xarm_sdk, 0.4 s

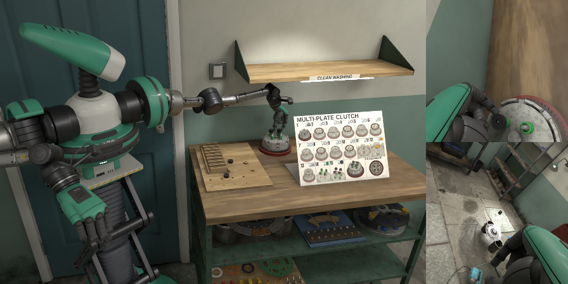R 485 -201 278, 13 2 -99, 97 21 13, 5, tips 15 32 125, 16 61 126, 7 43 74, -10 40 66, -21 39 59. L 139 889 112, -1 -21 -98, 0 -98 21, 28, tips 15 -19 124, 15 -79 126, 6 -43 74, -10 -40 66, -21 -39 59. Base. Camera 1076 -389 801, -67 59 -44, 66 75 0
right.set_servo_cartesian([485.3, -201.4, 278.0, 172.3, 0.6, 102.2])
right.set_gripper_position(41)
right.move_thumb(14.9, 32.5, 124.6)
right.move_index(15.7, 61.2, 125.7)
right.move_middle(6.5, 43.1, 73.6)
right.move_ring(-10.1, 40.1, 66.1)
right.move_little(-21.3, 39.1, 59.3)
left.set_servo_cartesian([138.7, 889.2, 111.9, 168.0, 0.7, -0.4])
left.set_gripper_position(245)
left.move_thumb(14.8, -18.6, 124.3)
left.move_index(14.9, -79.2, 126.1)
left.move_middle(6.2, -43.4, 74.2)
left.move_ring(-9.8, -40.4, 66.0)
left.move_little(-21.5, -39.5, 59.1)
base.move(0.0, 0.0, 0.0)

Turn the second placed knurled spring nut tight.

right.set_servo_cartesian([485.2, -202.2, 277.9, 172.3, 0.5, 102.2])
right.set_gripper_position(45)
right.move_thumb(14.8, 32.5, 124.6)
right.move_index(16.3, 61.3, 125.8)
right.move_middle(6.5, 43.1, 73.7)
right.move_ring(-10.1, 40.1, 65.9)
right.move_little(-21.0, 39.1, 59.4)
left.set_servo_cartesian([151.2, 874.4, 112.7, 168.1, 0.5, -0.4])
left.set_gripper_position(220)
left.move_index(15.9, -74.2, 125.1)
left.move_middle(6.6, -43.3, 74.0)
left.move_ring(-9.9, -40.4, 65.5)
left.move_little(-20.8, -39.5, 58.3)
